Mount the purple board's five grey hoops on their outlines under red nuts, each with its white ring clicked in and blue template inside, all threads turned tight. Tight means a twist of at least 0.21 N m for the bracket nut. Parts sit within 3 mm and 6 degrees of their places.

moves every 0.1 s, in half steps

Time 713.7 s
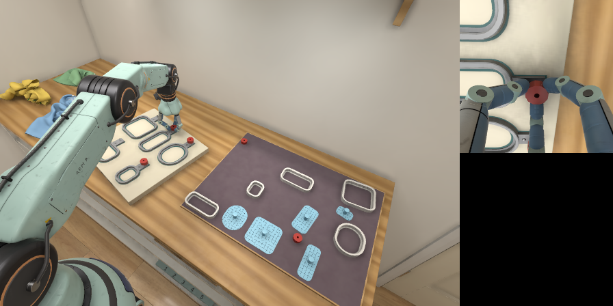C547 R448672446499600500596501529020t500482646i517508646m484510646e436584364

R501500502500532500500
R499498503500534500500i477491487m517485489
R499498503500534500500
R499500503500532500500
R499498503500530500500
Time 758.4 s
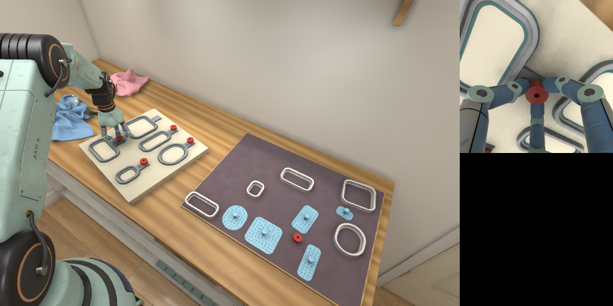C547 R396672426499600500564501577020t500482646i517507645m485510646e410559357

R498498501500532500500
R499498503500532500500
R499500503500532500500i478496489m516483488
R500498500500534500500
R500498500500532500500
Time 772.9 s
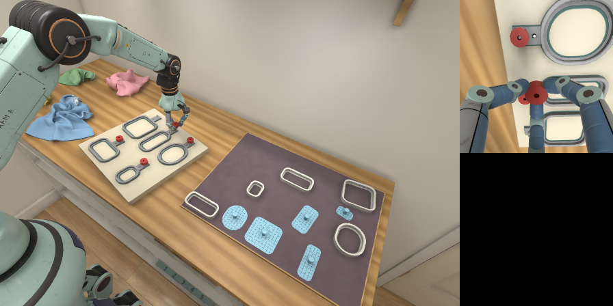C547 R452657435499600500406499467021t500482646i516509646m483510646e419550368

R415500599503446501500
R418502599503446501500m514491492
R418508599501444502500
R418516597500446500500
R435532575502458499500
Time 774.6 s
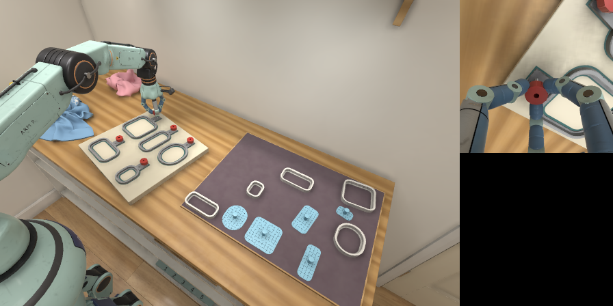C547 R425667467499600500442500419021t500482646i516509646m483510646e404579387

R502500499
R502508499
R500514500
R500516500
R500512500
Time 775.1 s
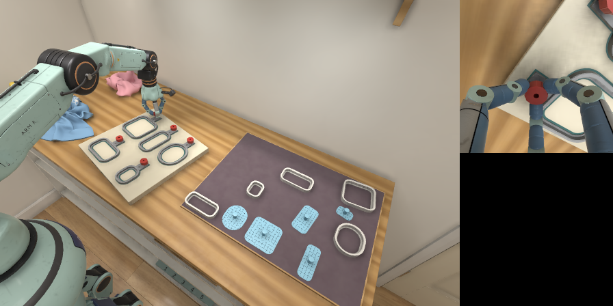C547 R426670467500600500442500419021t500482646i516509646m483509646e404581387

R500508500
hold
hold
hold
hold
R498500501500548500500
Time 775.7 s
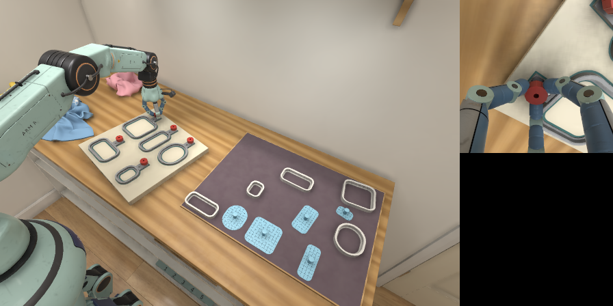C547 R426671467500600500438500422021t500482646i516509646m483509646e404581387

R498500501500598500500
R499500498498614501500
R499500498498614501500
R500500500500614500500
R499500498500616500500
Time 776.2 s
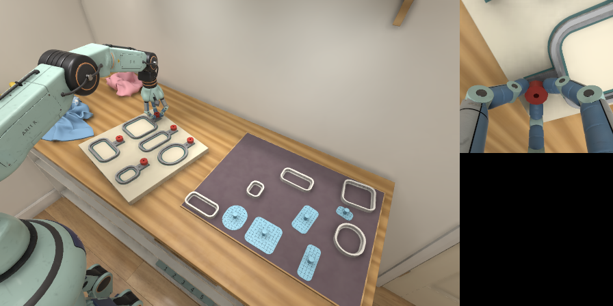C547 R426671467500600501402500518021t500481646i516508646m483509646e404581387

R499500498498616501500
R499500498498614501500i484492491
R499500498500616500500
R497500499500616500500
R497500499499614503500
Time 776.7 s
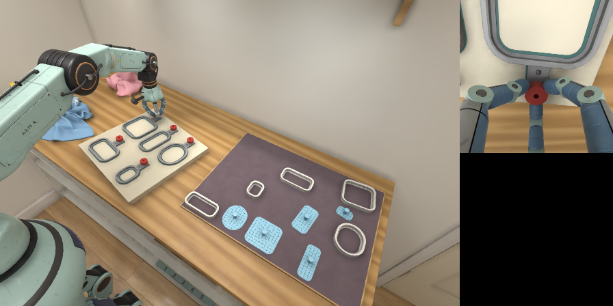C547 R425671467500600501471499596021t500482646i515509646m483509646e404581387

R498500501499616503500
R498500501498614501500
R497500499500614500500
R497500499500616500500
R498500501498616501500i485490491
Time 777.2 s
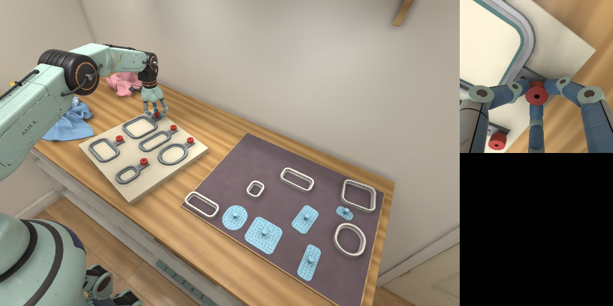C547 R425671467499600500572500570021t500482646i516510646m483510646e404581387

R498500501498614501500
R498500501500614500500
R498500501500616500500
R500500500500616500500
R500502500500616500500
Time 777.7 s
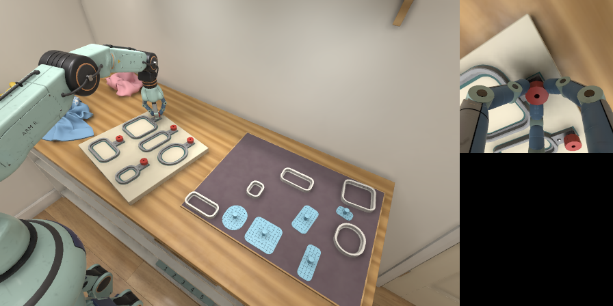C547 R425671467499600501595501468021t500482646i516509646m483510646e404581387

R498500501500614500500
R500500500498614501500
R500502500498616501500
R500502500500614500500
R500500500500606500500
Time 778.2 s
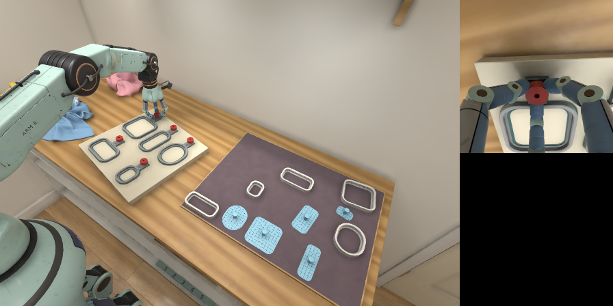C547 R426671467499600501516501401021t500482646i517509646m484510646e405582387

R499500498500566500500
R500500500500524500500
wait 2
Rt500509496i487493494m510493495
Rt500503499i495498498m503498499
Rt500499500i501500500m499501500
Rt500497500i503501500m497502500
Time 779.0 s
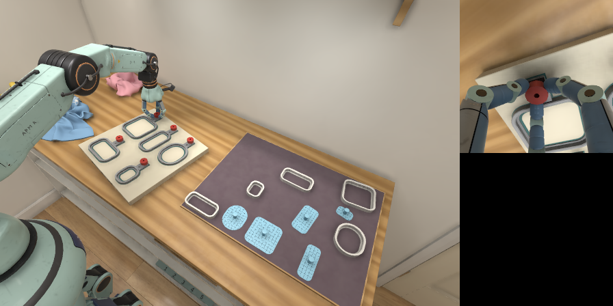C547 R426671467499600501497501400023t500481646i518509646m483511646e405581387

Rt500496500i504502500m496502500
R500502500
Rt500497500m499500500
Rt500498500i501501500m499500500
R500500500500492500500t500498500i501501500
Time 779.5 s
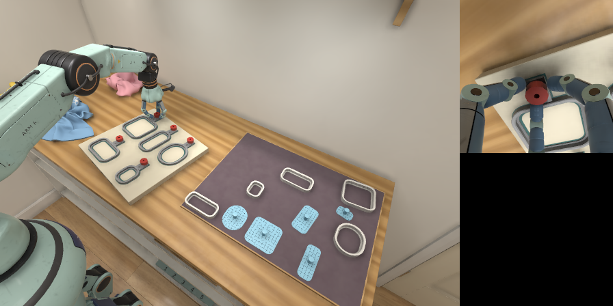C547 R426671467499600501497501400032t500476646i521511646m480512646e405581387

R500500500500452500500m499500500
R500500500500406500500
R500500500500386500500i500501500
R499500498500382500500
R500500500502382499500
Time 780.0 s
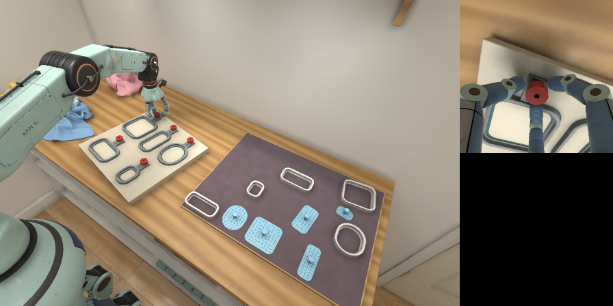C547 R425671467499600500570501429034t500475646i522512646m479512646e405582387

R500498500502382499500
R500500500500384500500
R500500500500382500500
R500500500500382500500
R500498500501382502500
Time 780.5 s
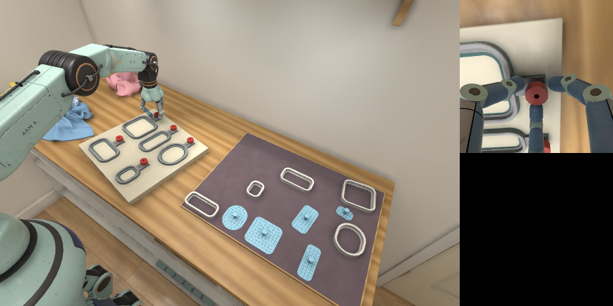C547 R425671467500600500595500532034t500475646i522513646m479512646e404582387

R500500500501382502500
R500500500502384499500
R500500500502384499500
R500500500500382500500
R500500500500382500500
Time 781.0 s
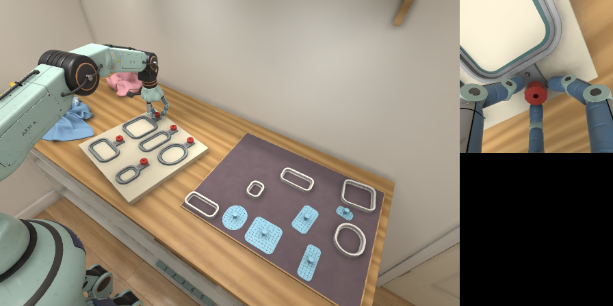C547 R425671467499600501512500599034t500475646i522513646m479512646e405582387

R500500500500382500500
R500498500502382499500
R500500500502384499500
R500500500500384500500
R500500500500380500500
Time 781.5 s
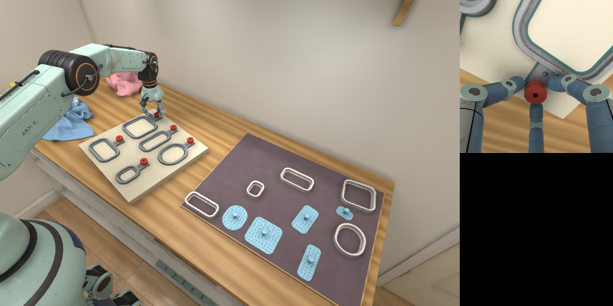C547 R425671467499600500416499554034t500475646i522513646m479512646e405582387

R500500500502382499500
R500498500502382499500
R499500498500384500500
R500500500500384500500t500505500i496498500m503498500
R500500500502384499500
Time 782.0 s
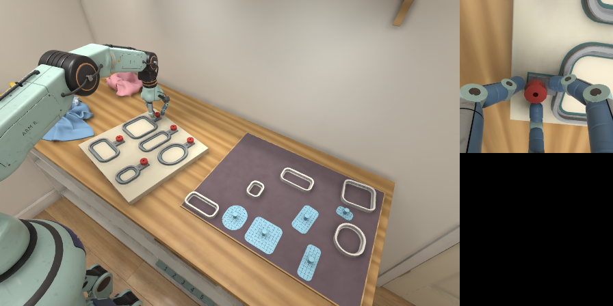C547 R425670467499600500415499447033t500476646i521512646m479512646e404582387

R500500500502392499500
R500500500500432500500t500505500i496498500m503498500
R500500500500484500500t500500501i496498500m503498500
R500500500500546500500t500499500i501500500m503498501
R500500500500594500500m501500501
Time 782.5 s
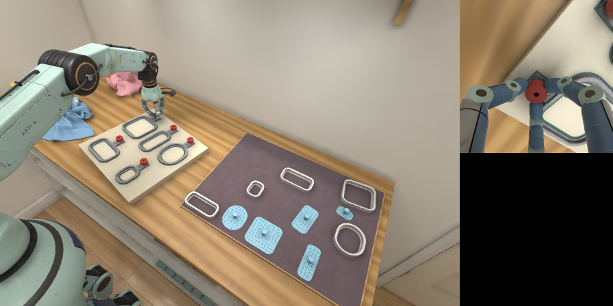C547 R425670467499600500440500420025t500479647i517511647m483510647e404581387

R500500500500616500500t500508497i494496497m505497497
R500500500498618501500t500513495i487492494m511493493
R500500500498616501500t500516493i482490491m516491490
R500500500500618500500m514491492
R498500501500618500500t500514494
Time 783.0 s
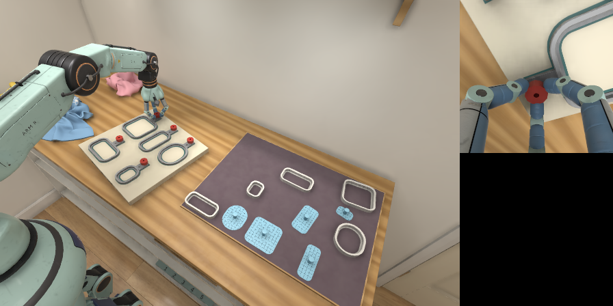C547 R426671467500600501402499518021t500481646i517509646m485510646e404581387

R498498501498618501500m514490492
R498498501498618501500i484493492
R498500501500618500500
R500500500500618500500
R500500500500620500500
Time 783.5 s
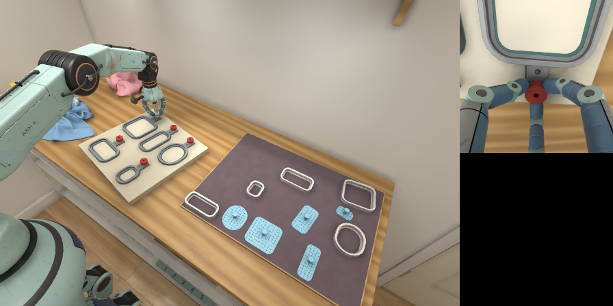C547 R426671467500600500474499596021t500481647i516509646m484510646e404581387

R498500501498618501500
R498500501498618501500
R500500500500618500500
R500500500500616500500
R500500500500618500500
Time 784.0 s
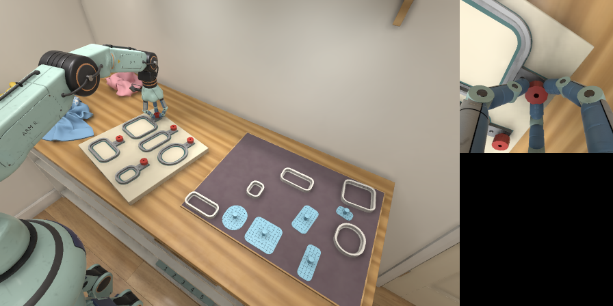C547 R425671467499600500575500566021t500482646i516510646m484510646e404582387

R500500500500618500500
R500500500500618500500i483493492m514490492
R500500500500618500500
R500500500500618500500
R499500498498616501500
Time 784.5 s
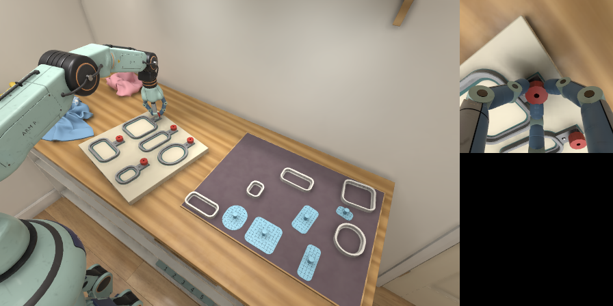C547 R426671467500600501592501461021t500482646i516510646m484510646e404581387

R499500498498618501500
R499500498500618500500
R499500498500618500500
R499500498498610501500
R497500499498568501500
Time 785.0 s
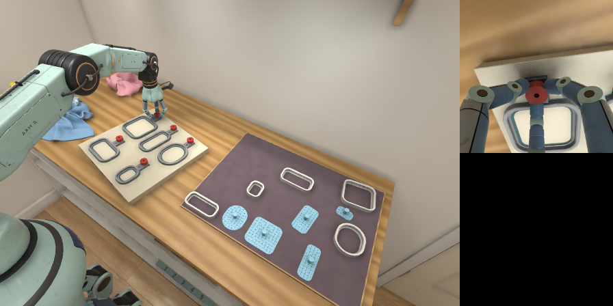C547 R426671467499600501507501400021t500482646i516510646m484510646e405581387

R497500499500524500500
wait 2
Rt500510496i486495494m511493495
Rt500503498i495498498m504497498
Rt500499500i501500500m499500500
Rt500497500i503502500m497501500
Rt500495500i504503500m496503500
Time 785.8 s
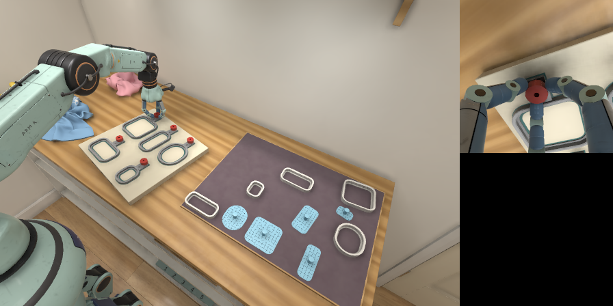C547 R425671467499600501496501400026t500479647i519511646m482511646e405581387

Rt500494500i504503500m495503500
Rt500496500i504502500m496502500
Ri502500500
R500500500500492500500
R500500500500454500500
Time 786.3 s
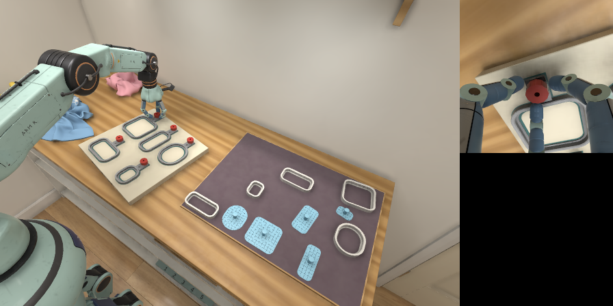C547 R425671467499600501503501400035t500474647i523513646m478513646e404581387

R500500500500412500500
R500500500500394500500
R502500499500392500500
R500500500502390499500
R500500500502392499500
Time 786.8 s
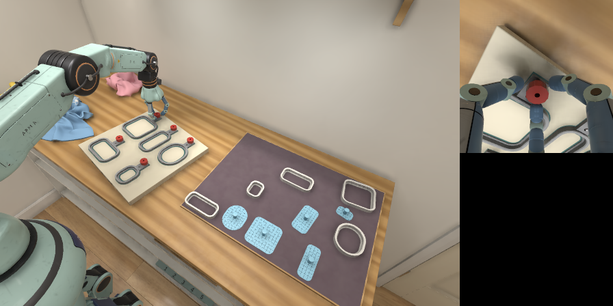C547 R425671467500600501586501449035t500474647i523513646m478513646e404581387

R500500500500390500500
R500500500500392500500
R500500500501390502500
R500500500501390502500
R502500499502392499500
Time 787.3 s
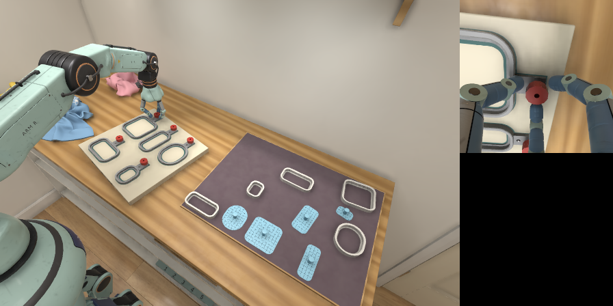C547 R425671467499600501587501549035t500474647i523513646m478513646e405581387

R500500500502392499500
R500500500500390500500
R500500500500390500500
R500500500500392500500
R500500500502392499500
